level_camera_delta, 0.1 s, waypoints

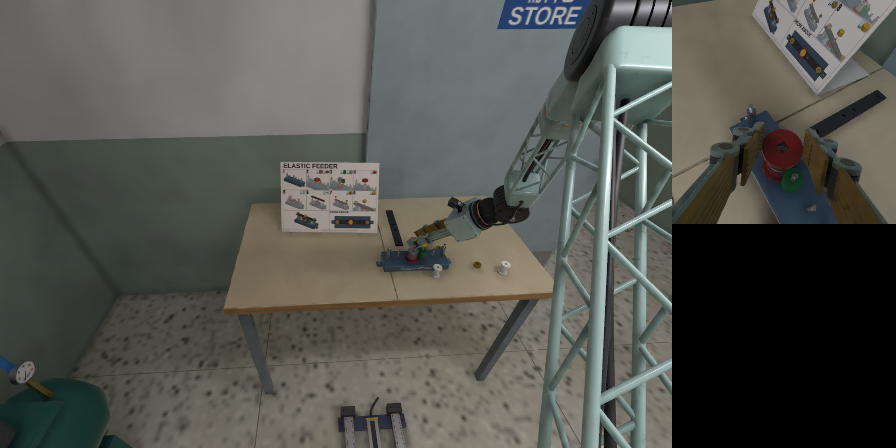R 298 732 824, -56 73 40, 59 0 81, 53. Camera 1670, 0 63 78, 100 0 0

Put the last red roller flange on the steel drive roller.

R499500500500501499496
